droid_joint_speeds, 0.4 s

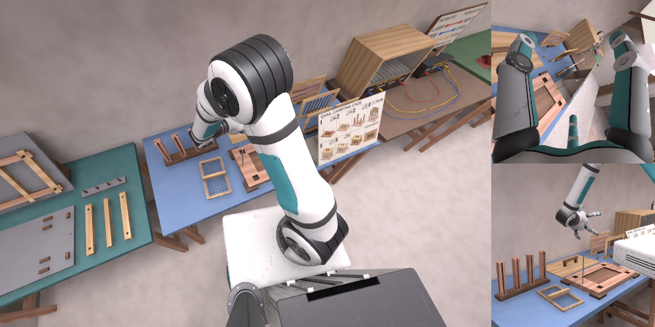R joints -33 32 119 -82 77 -120, 567 38 353, 52 -82 -25, -85 -53 0, 158, tips 0 -90 147, 85 -28 147, 53 73 147, -53 73 147, -85 -28 147. Torso joints 826. Base. Camera 7 174 937, 49 -10 -87, -19 -98 0

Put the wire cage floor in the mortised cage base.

[-0.07, -0.01, -0.08, 0.26, -0.11, -0.11, 0.03, 0.000, 0.015, 0.000, -0.015, 0.005, 0.000, -0.010, -0.012, 0.000, 0.010, -0.012, 0.000, 0.015, 0.005, 0.000, 0.000, -0.001, 0.000, 0.000]
